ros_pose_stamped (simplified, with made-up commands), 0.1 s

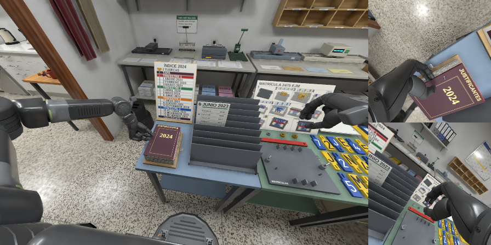R 387 -323 342, 34 -1 -94, 94 -2 34, 14, tips 15 32 124, 23 61 125, 6 62 126, -10 40 66, -22 39 59. L 456 252 81, 5 -75 -66, 4 -66 75, 19, tips 15 -30 124, 24 -63 125, 6 -64 125, -10 -42 59, -22 -40 53. Base. Head 8 45. Camera 72 11 601, 70 10 -71, 14 -99 0
right_pose: {position: {x: 0.3873, y: -0.3230, z: 0.3417}, orientation: {x: 0.703, y: 0.690, z: 0.120, w: 0.124}}
right_gripper: {position: 0.0144}
right_thumb: {thumb_x: 0.0152, thumb_y: 0.0320, thumb_z: 0.1239}
right_index: {index_x: 0.0234, index_y: 0.0612, index_z: 0.1251}
right_middle: {middle_x: 0.0060, middle_y: 0.0616, middle_z: 0.1257}
right_ring: {ring_x: -0.0098, ring_y: 0.0402, ring_z: 0.0661}
right_little: {little_x: -0.0216, little_y: 0.0393, little_z: 0.0591}
left_pose: {position: {x: 0.4561, y: 0.2523, z: 0.0813}, orientation: {x: 0.911, y: 0.031, z: 0.015, w: 0.412}}
left_gripper: {position: 0.0191}
left_thumb: {thumb_x: 0.0147, thumb_y: -0.0297, thumb_z: 0.1242}
left_index: {index_x: 0.0241, index_y: -0.0631, index_z: 0.1251}
left_middle: {middle_x: 0.0056, middle_y: -0.0645, middle_z: 0.1252}
left_ring: {ring_x: -0.0096, ring_y: -0.0416, ring_z: 0.0586}
left_little: {little_x: -0.0222, little_y: -0.0403, little_z: 0.0528}
base: {forward: 0.0000, left: 0.0000, turn_left: 0.000}
head: {pan: 0.141, tilt: 0.786}

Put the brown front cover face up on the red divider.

right_pose: {position: {x: 0.3874, y: -0.3228, z: 0.3417}, orientation: {x: 0.703, y: 0.690, z: 0.120, w: 0.124}}
right_gripper: {position: 0.0148}
right_thumb: {thumb_x: 0.0152, thumb_y: 0.0318, thumb_z: 0.1239}
right_index: {index_x: 0.0233, index_y: 0.0611, index_z: 0.1251}
right_middle: {middle_x: 0.0059, middle_y: 0.0620, middle_z: 0.1251}
right_ring: {ring_x: -0.0098, ring_y: 0.0402, ring_z: 0.0662}
right_little: {little_x: -0.0214, little_y: 0.0393, little_z: 0.0591}
left_pose: {position: {x: 0.4557, y: 0.2651, z: 0.0876}, orientation: {x: 0.910, y: 0.030, z: 0.016, w: 0.412}}
left_gripper: {position: 0.0454}
left_thumb: {thumb_x: 0.0147, thumb_y: -0.0187, thumb_z: 0.1242}
left_index: {index_x: 0.0231, index_y: -0.0781, index_z: 0.1251}
left_middle: {middle_x: 0.0066, middle_y: -0.0805, middle_z: 0.1242}
left_ring: {ring_x: -0.0097, ring_y: -0.0408, ring_z: 0.0634}
left_little: {little_x: -0.0211, little_y: -0.0395, little_z: 0.0572}
base: {forward: -0.0001, left: 0.0002, turn_left: 0.000}
